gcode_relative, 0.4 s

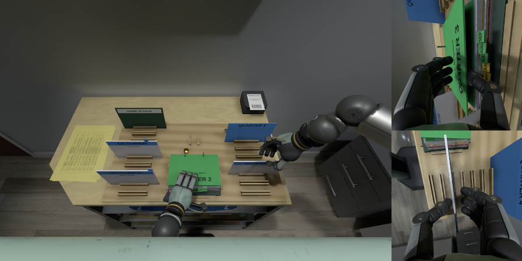R 433 -271 175, 11 29 -95, 99 -4 10, 16, tips 0 -18 145, 23 16 146, 0 16 146, -23 16 146. L 381 24 90, 83 -26 -50, -48 14 -87, 18, tips 0 20 145, 23 -16 147, 0 -16 147, -23 -15 147. Base. Head 0 55. Camera 125 -2 794, 57 0 -82, 0 -100 0

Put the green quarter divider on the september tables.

T1 G91 G1 X-0.3 Y-0.2 Z0.1 A0.0 B0.0 C0.0 S16.5
T2 G91 G1 X-26.0 Y2.8 Z8.5 A-0.7 B0.8 C-1.2 S21.3
T2 M100 (thumb) 0.0 0.1 1.0
T2 M100 (ring) 0.0 -1.0 -0.2
